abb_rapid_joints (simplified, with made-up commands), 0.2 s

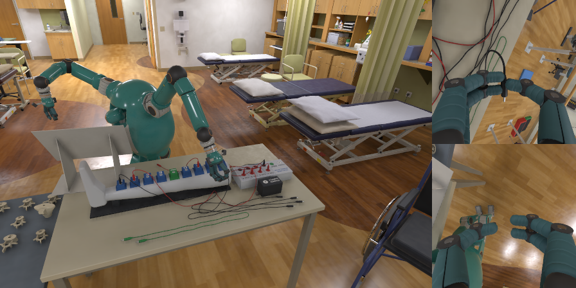R joints 115 98 -98 120 -71 83 -48, 369 -342 259, -1 2 -100, 0 -100 -2, 19, tips 0 -18 130, 12 17 131, -12 18 130. L joints -3 141 -75 107 -57 0 61, 96 779 182, 4 53 -84, 11 84 54, 2, tips 0 11 128, 12 -8 129, -12 -9 129. Torso joints 475. Base. Camera 865 1335 912, -69 -54 -49, -63 78 2
T_ROB_R: MoveAbsJ [114.6,97.5,-98.1,119.9,-71.2,82.6,-48.0], v10, fine, tool0;
T_ROB_R: g_MoveTo 18.5;
T_ROB_R: Set_thumb [0.0,-18.2,129.7];
T_ROB_R: Set_index [11.5,17.1,130.8];
T_ROB_R: Set_middle [-11.5,17.7,130.4];
T_ROB_L: MoveAbsJ [-2.7,140.5,-75.5,106.7,-57.2,0.3,61.5], v10, fine, tool0;
T_ROB_L: g_MoveTo 2.1;
T_ROB_L: Set_thumb [0.0,10.7,128.2];
T_ROB_L: Set_index [11.5,-7.7,129.4];
T_ROB_L: Set_middle [-11.5,-9.2,129.4];
Set_torso [474.9];
Set_base [0.0,0.0,0.0];

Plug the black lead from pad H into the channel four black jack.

T_ROB_R: MoveAbsJ [114.8,97.7,-98.0,120.1,-71.2,82.8,-47.9], v10, fine, tool0;
T_ROB_R: g_MoveTo 18.8;
T_ROB_R: Set_thumb [0.0,-19.0,129.7];
T_ROB_R: Set_index [11.5,16.8,130.8];
T_ROB_R: Set_middle [-11.5,17.6,130.5];
T_ROB_L: MoveAbsJ [-16.8,140.7,-76.7,109.4,-50.1,-16.3,52.9], v300, fine, tool0;
T_ROB_L: g_MoveTo 0.3;
T_ROB_L: Set_thumb [0.0,-4.3,116.8];
T_ROB_L: Set_index [11.5,5.5,121.4];
T_ROB_L: Set_middle [-11.5,4.6,121.2];
Set_base [-0.1,0.1,0.0];
